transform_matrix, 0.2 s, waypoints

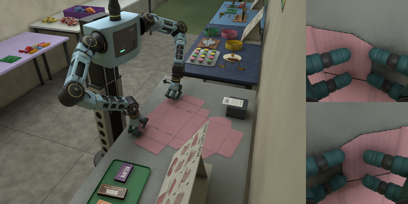R 307 -162 -2, 0 26 -97, -1 97 26, 19, tips 19 -21 108, 19 14 107, -19 14 107, -19 -21 109. L 302 197 -2, 0 -26 -97, -1 97 -26, 19, tips 19 21 108, 19 -14 107, -19 -14 107, -19 21 108. Base. Camera 1005 -967 919, -49 66 -57, 81 58 -3
right matrix: -1.000 -0.012 0.004 0.307 -0.011 0.966 0.259 -0.162 -0.007 0.259 -0.966 -0.002; gripper: 0.019; thumb: 0.019 -0.021 0.108; index: 0.019 0.014 0.107; middle: -0.019 0.014 0.107; ring: -0.019 -0.021 0.109
left matrix: -1.000 -0.006 -0.003 0.302 -0.005 0.967 -0.255 0.197 0.005 -0.255 -0.967 -0.002; gripper: 0.019; thumb: 0.019 0.021 0.108; index: 0.019 -0.014 0.107; middle: -0.019 -0.014 0.107; ring: -0.019 0.021 0.108
base: 0.000 0.000 0.000

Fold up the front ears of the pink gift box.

right matrix: -1.000 -0.013 0.004 0.307 -0.011 0.964 0.266 -0.156 -0.007 0.266 -0.964 0.014; gripper: 0.017; thumb: 0.019 -0.018 0.107; index: 0.019 0.015 0.108; middle: -0.019 0.015 0.108; ring: -0.019 -0.017 0.107
left matrix: -1.000 -0.007 -0.003 0.303 -0.006 0.965 -0.261 0.190 0.005 -0.261 -0.965 0.013; gripper: 0.005; thumb: 0.019 0.017 0.107; ring: -0.019 0.016 0.108
